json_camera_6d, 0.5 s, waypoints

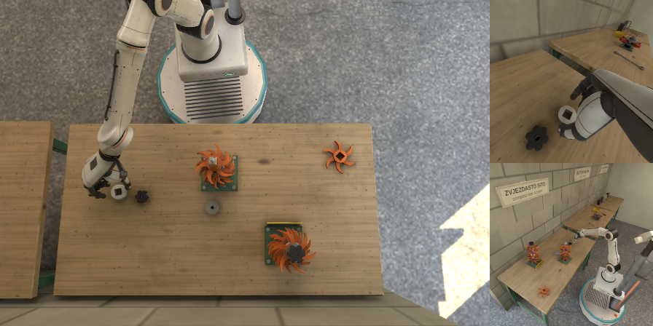R -479 102 1165, 12 49 86, -94 34 -6, 47, tips 21 19 177, 22 113 178, 9 62 105, -14 57 93, -30 56 85. Base. Camera 1214, 0 -17 -98
{"arm": {"position": [-0.479, 0.102, 1.165], "rotation": [0.316, 0.804, -0.504, -0.941, 0.335, -0.055], "gripper": 0.047, "thumb": [0.021, 0.019, 0.177], "index": [0.022, 0.113, 0.178], "middle": [0.009, 0.062, 0.105], "ring": [-0.014, 0.057, 0.093], "little": [-0.030, 0.056, 0.085]}, "base": [0.000, 0.000, 0.000]}

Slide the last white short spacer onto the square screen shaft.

{"arm": {"position": [-0.479, 0.106, 1.194], "rotation": [0.314, 0.804, -0.505, -0.941, 0.334, -0.055], "gripper": 0.043, "thumb": [0.022, 0.022, 0.177], "index": [0.022, 0.111, 0.178], "middle": [0.008, 0.062, 0.105], "ring": [-0.014, 0.057, 0.094], "little": [-0.030, 0.056, 0.085]}, "base": [0.000, 0.000, 0.000]}
